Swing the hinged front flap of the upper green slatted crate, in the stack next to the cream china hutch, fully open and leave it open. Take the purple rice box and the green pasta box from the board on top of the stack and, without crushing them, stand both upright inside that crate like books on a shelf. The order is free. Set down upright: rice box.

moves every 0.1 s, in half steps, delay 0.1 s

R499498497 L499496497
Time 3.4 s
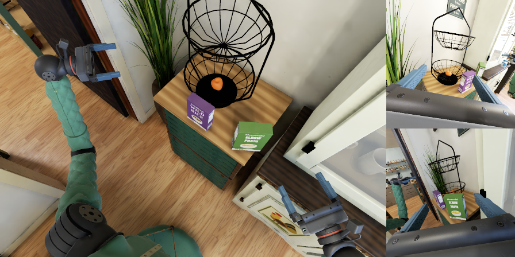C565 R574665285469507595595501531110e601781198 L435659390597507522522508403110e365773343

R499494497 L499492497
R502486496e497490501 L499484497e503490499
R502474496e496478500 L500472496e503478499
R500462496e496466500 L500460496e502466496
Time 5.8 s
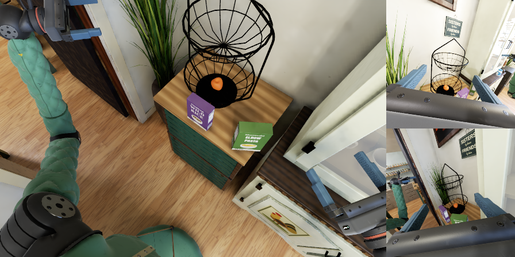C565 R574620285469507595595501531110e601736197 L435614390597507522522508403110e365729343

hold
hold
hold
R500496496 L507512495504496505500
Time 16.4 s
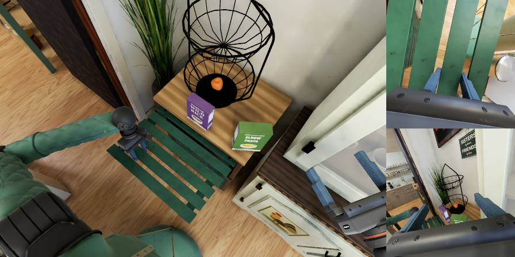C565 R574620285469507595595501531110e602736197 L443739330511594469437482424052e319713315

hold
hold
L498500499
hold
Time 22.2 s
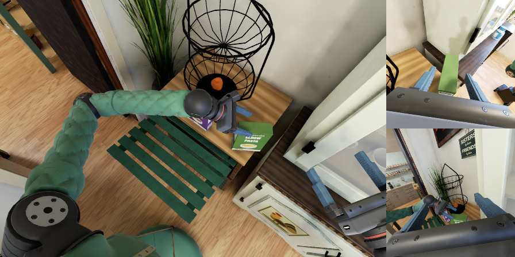C565 R574620285469507595595502531110e602735197 L550684338584554493492500400069e393706369

L503534499
L507552499500498500500
L510558499500498500497
L514558496
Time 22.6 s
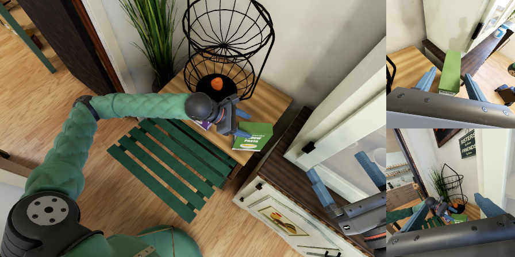C565 R574620285469507595595502531110e602735197 L551690338584554493492500400066e391709367

L511550497
L508538498
L505524498
L502512496
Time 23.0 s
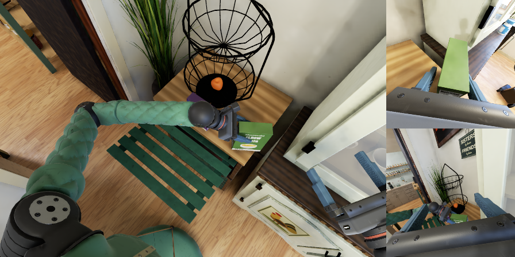C565 R574620285469507595595502531110e602735197 L553702338584554493492500400065e391714364

hold
hold
L498496499500500500497
hold
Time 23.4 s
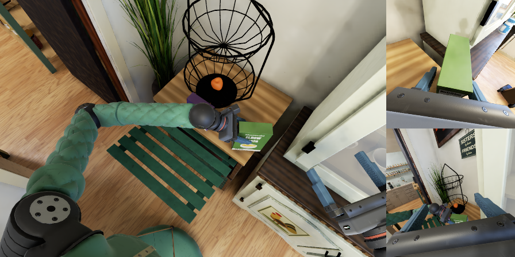C565 R574620285469507595595502531110e602735197 L553703338584554493492500400065e391715363

L501498498500500500497
L499498497500500500497
L499498497500500500497
L498496499501500498497
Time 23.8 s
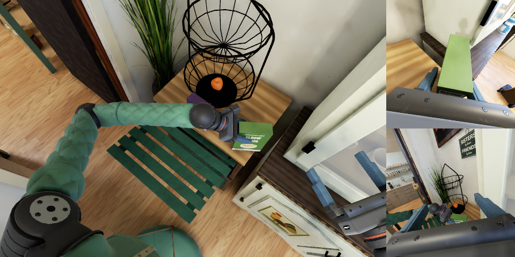C565 R574620285469507595595502531110e602735197 L554704338584554493492500400059e391715363

L498496499501500498497
L498498499500500500497
L499498497500500500497
L499496497502500501497
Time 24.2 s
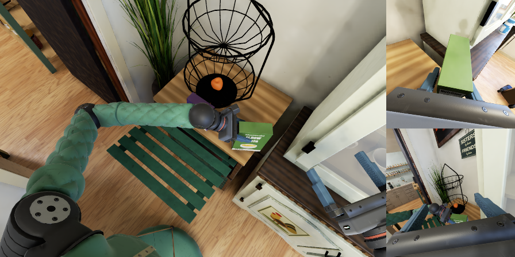C565 R574620285469507595595502531110e602735197 L553703338584554493492500400053e391715363

L499496497502500501497e504494505
L499496497500500500497
L498498499500500500497
L498498499500500500497
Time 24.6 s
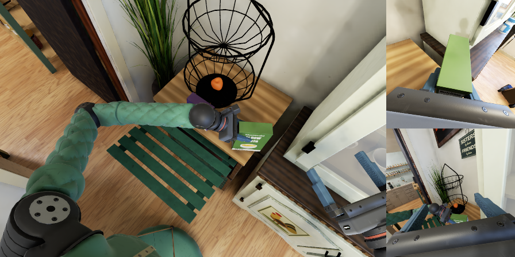C565 R574620285469507595595502531110e602735197 L554703338584554494492500400047e391715363

L500498500500500500497
L500498500500500500497
hold
L498498499500500500497
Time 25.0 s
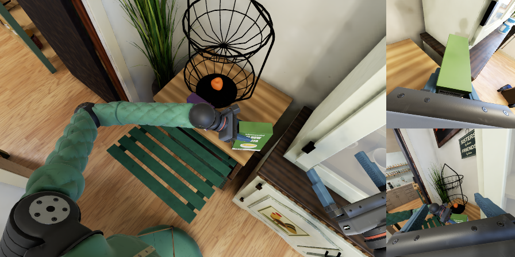C565 R574620285469507595595502531110e602735197 L553703338584554493492500400045e391714363

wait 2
L492478493
L482460488
L455446482500502500500
L427446483498506504500
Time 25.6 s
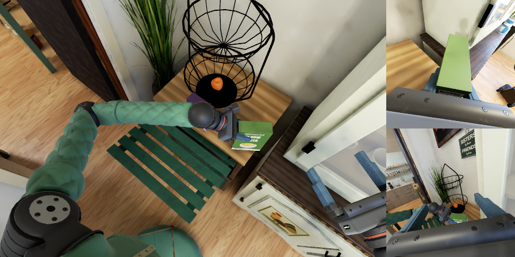C565 R575620285469507595595502531110e602735197 L552700337584554493492500400045e390713364

L403448494497508505497
L393456507494510506500
L387466518494512506500
L388472525493512508500e377410492
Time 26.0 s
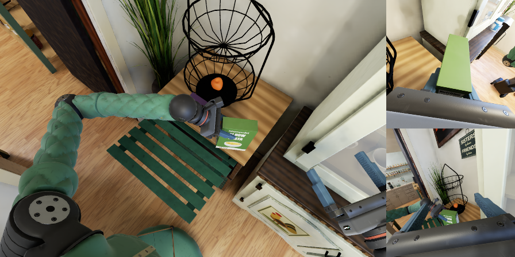C565 R574620285469507595595502531110e602735197 L534691336581558488487497401045e373701366

L389474532495512509500e379406484
L389476535495512509500e379402475
L388480537496510507500
L389482539496510507500
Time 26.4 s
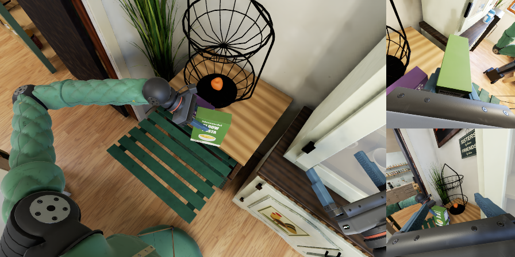C565 R574620285469507595595502531110e602735197 L511686342575562478479491403045e347681363

L390484542496510507500
L394488544495510509500
L392492548495510509500
L390496551496508507500
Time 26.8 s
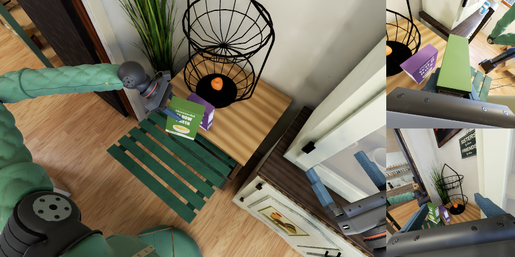C565 R574620285469507595595501531110e602736197 L488684351570565471472487405045e325657353

L393500553499506506500
L393506558499506506500
L399512559497506505500
R498498499 L401520564498506504500
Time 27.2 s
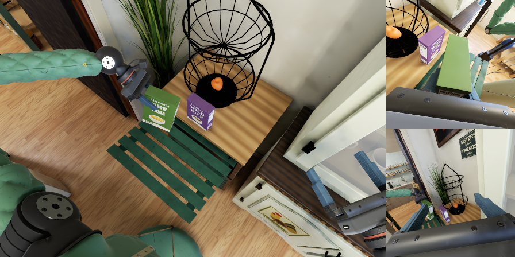C565 R574620285469507595595501531110e602736197 L466685362565568465468483407045e312628341

R487496507494502499500 L408526563498504504500
R472492517488506498500 L412534564
R457490529480508496500 L418544567
R440490538473510494500e551420565 L422554567500498500500
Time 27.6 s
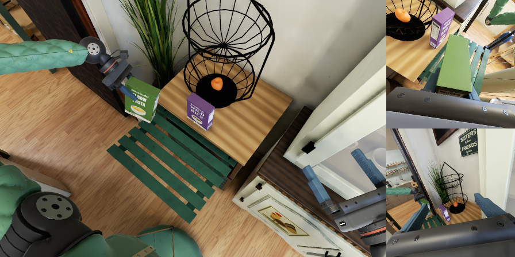C565 R572620287471511595596502529110e605732199 L447691375562569462466481408045e309616333

R428492547470512493500e549406586 L431562563499496497500
R420494554468512492500e539396604 L437572561499496497500
R416500557470510493500e522402610 L449582556500494496500
R415506558473508492500e510406606 L457590549502492496500
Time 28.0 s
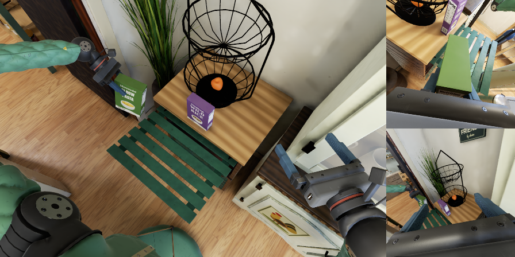C565 R557619298480532593598503521110e615713215 L432705389564568463467481408045e308617334

R416514561475506491500e518402579 L468598537502490496500
R419518560477504492497e513408567 L476602528503490495500
R424526559482500492500e511418550 L485604515501490494500
R425534561485496494500e493446553 L493608505500490496500
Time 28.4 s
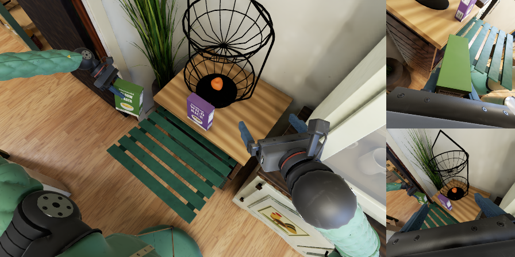C565 R540622312487550586599500515110e618693233 L425726399568566468472483405045e310625338

R430542564487492495497 L503610495502488496500
R433548568491488495500 L509610487503486495500
R438554566493484496497 L518606480501486494500
R443560567496482498500 L524604472501486494500
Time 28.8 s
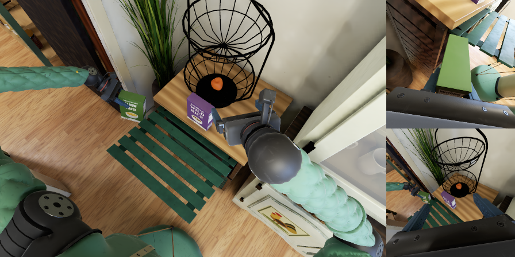C565 R525631326486558580598497520104e615685245 L424750399573564475480485403045e313637342

R448564565498478499497 L535600465501484494500
R454568566500476500500 L544596458501482494500
R461574567503472504497 L554588452501482494500
R467574564504470505500 L561576451500480491500
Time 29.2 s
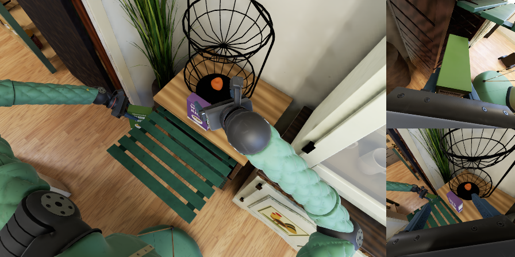C565 R514645341475561575594496534098e608694250 L431772393578561484490487401045e316651345

R472578562504466505497e466570488 L573566446499478490500
R478576561504464505500 L584552443499478490500
R482578561505464507497 L595540440500476488500
R487574557505464507500 L599528440500474488500e517610477
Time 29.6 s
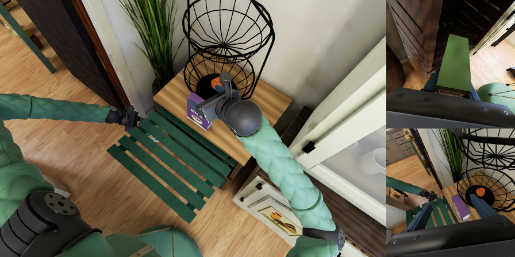C565 R508661355457559569584498554092e602706247 L445787383582556496504487401045e319666345

R494560545503468506497 L593518444500474491500e510610465
R498546533504474505500 L585508449502476492500
R499534522503482504497 L574504456501480494500
R499524515503486504500 L560498465501482494500
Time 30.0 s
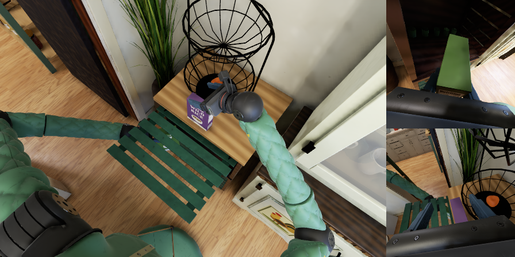C565 R506675365440555558569499572086e598713246 L464793373585552512521487403045e320689337

R500512509501492503497 L542494478
R501504503
R501498498500500500497 L504492497501498498500
hold
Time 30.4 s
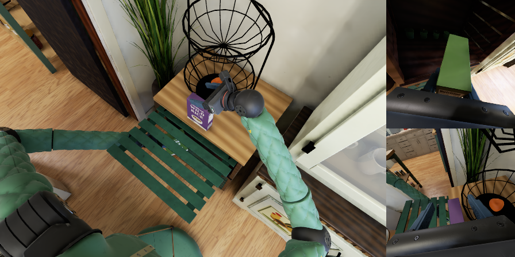C565 R506678368436554554564500576080e596714246 L473794368585550519529487405045e321702329

R500496496500500500497
L501494498
R501496498500500500497
hold
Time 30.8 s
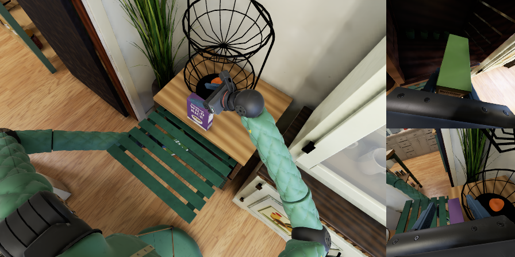C565 R506678368435554554564500576074e596714246 L473794368584550520530487405045e321703328

R499496497503500499497
hold
R500502496500500500497 L505494496501498498500
R499514497500498500500 L520496488502494496500
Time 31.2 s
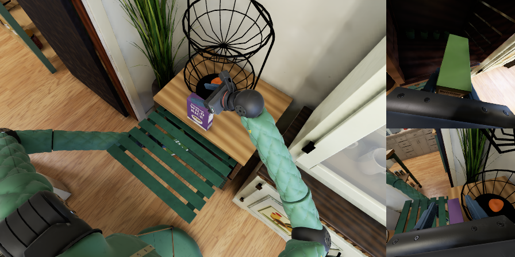C565 R506678368436554555564499576068e596714246 L473794368584550520530487405045e321703328

R500526500500498500497 L538498477502488496500
R500536500500498500500 L556500469504482497500
R498542499500498500497 L570498463504478500500
R498550499 L585500458504472502500e564630417
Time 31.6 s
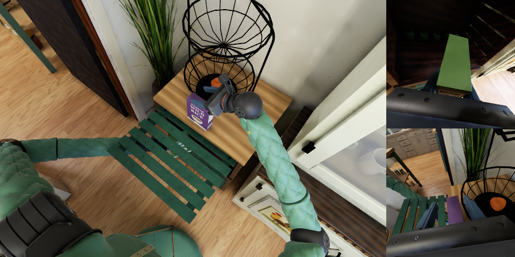C565 R506684368435554554563500577062e596717244 L479795365583549527537488408045e323715319

R498548499500500500497 L593500460504468502500e583626425
R500540500 L598500467505466503500
R498534499500500500496 L601500474506466506500
R498524499 L601500487503468506500
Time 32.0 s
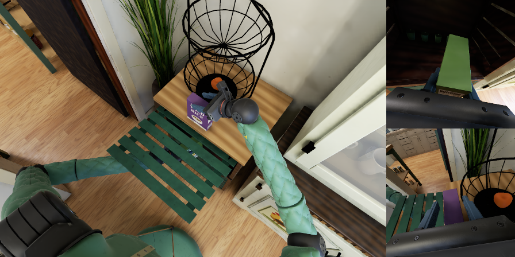C565 R505694369435554553563500578056e594721241 L498796357573550546556493418045e338741302

R498514499500500500497 L603500500503472506500
R500504500 L597498519503476506500e637574471
R502500501500500500497 L588498530502482505500e625554489
L572496535501488503500
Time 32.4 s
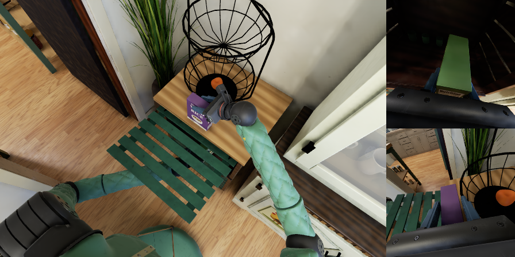C565 R505698369435554553563500578049e593723240 L518797358559553561572498431045e364761290

R499496497500500500497 L554494534502494501500
L542494532502496501500
R500496496501500498497 L533496527
L525498525
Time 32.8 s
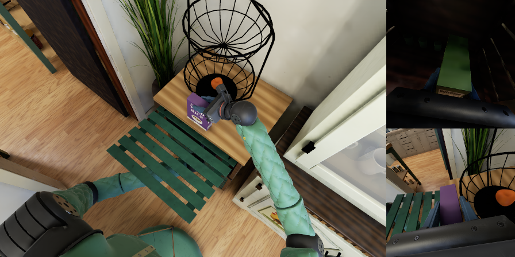C565 R505698369435554553563500578043e593723240 L531798365554554564577500436045e380765292

R502496496500500500497 L520502522
L513508514e525504505
R499496497500500500497 L507512504
L504510500
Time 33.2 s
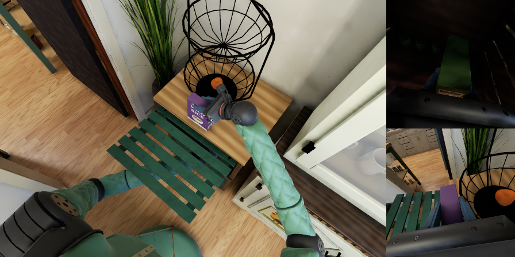C565 R505698369435554553563500578040e593723240 L535799370554554565577500436045e385766295

L502504501
L500500500
hold
hold
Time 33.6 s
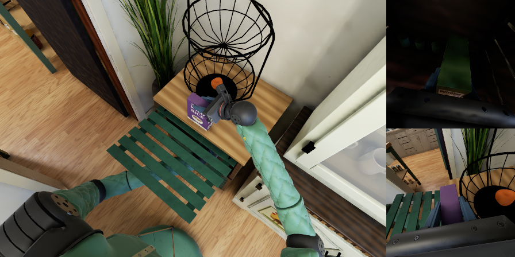C565 R505698369435554553563500578040e593723240 L536801370554553565577500436045e386766294

hold
hold
R502494496
R501492494
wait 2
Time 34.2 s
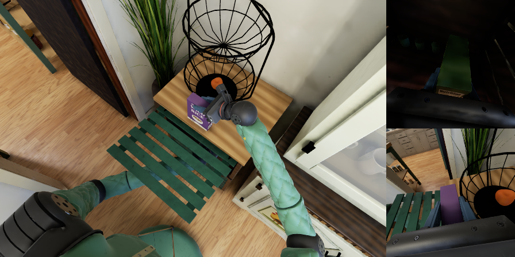C565 R505698369435554553563500578040e594723240 L536801370554553565577500436045e386766294

hold
R499478490 L498500499499500502510
R495458479 L498500499499500502508
R495450456503502499500
R496454432503504495500e520498477
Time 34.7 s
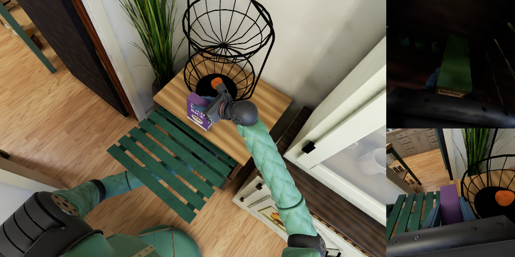C565 R505694367435554553563500578040e595721240 L536801370554553565577500436045e386766294

R510462407505504491500 L501496498
R526472398505504487500 L500496496
R542482395505506487500 L489496483
R547488394505506487500 L475496466
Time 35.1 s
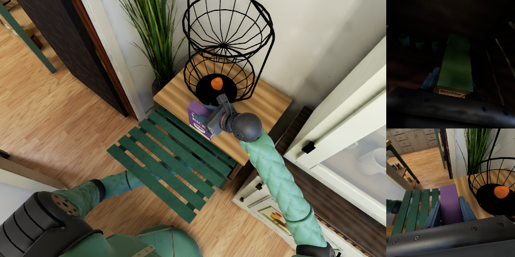C565 R507687351440557557565494576040e601720232 L535802370554554565577500436053e386766295

R550496397505504487500 L456496446e461502463
R554500397505504487500 L442496431
R557508401505504487500 L431496423
R559514400504504489500 L421498420500504500500e416482454
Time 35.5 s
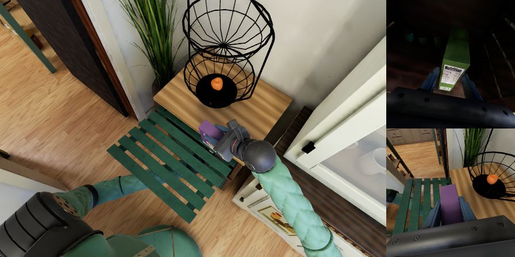C565 R517686330448560561567485572040e612718213 L527801361554554565577500436053e377766287

R560520403506502489500 L412498428500510500500e401470468
R561528406505502491500 L406500439500514500500e390454488
R557538413505502496500 L400500458500516500500e384440507
R558548415504500497500 L392500472500520500500e381426521
